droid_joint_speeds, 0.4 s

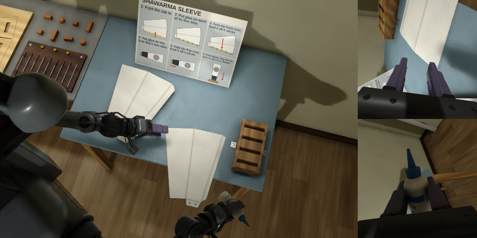R joints -7 73 -53 128 55 -55 -60, 409 -406 917, 78 -33 -54, -60 -14 -78, 39. L joints 8 28 -52 112 -3 -42 115, 443 -15 863, 63 -51 -59, -40 43 -81, 40. Torso joints 457. Base. Camera 196 -348 2091, 25 24 -94, 69 -72 0

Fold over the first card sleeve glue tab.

[0.00, 0.00, 0.00, 0.00, 0.00, 0.00, 0.00, 0.99, 0.00, 0.00, 0.00, 0.00, 0.00, 0.00, 0.00, 0.57, 0.000, -0.034, -0.242, 0.326]
